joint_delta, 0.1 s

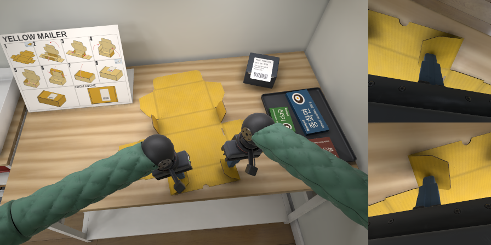R joints 9 64 -35 97 74 -66 16, 590 -534 40, 0 24 -97, 0 97 24, 0. L joints 40 -4 -78 76 42 -76 73, 590 -363 40, 0 -24 -97, 0 97 -24, 0. Torso joints 931. Base. Camera 298 -343 832, 52 -8 -85, -22 -97 -4

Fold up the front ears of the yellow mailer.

R500487497487503504490500 L493495500482495522491501 B500500500
